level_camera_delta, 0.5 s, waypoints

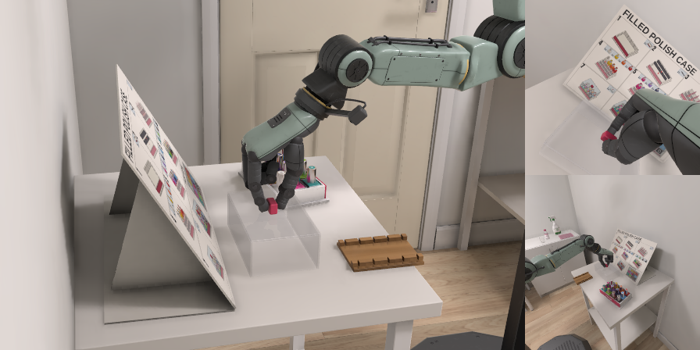R 26 545 1080, 0 100 0, -97 0 -24, 0, tips 20 42 149, 21 70 150, 8 52 83, -13 48 74. Base. Camera 632, 1 42 91, 100 -2 0

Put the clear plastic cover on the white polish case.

R505432526500497500499t501509497i501492498m500500494r500501496 B500500500
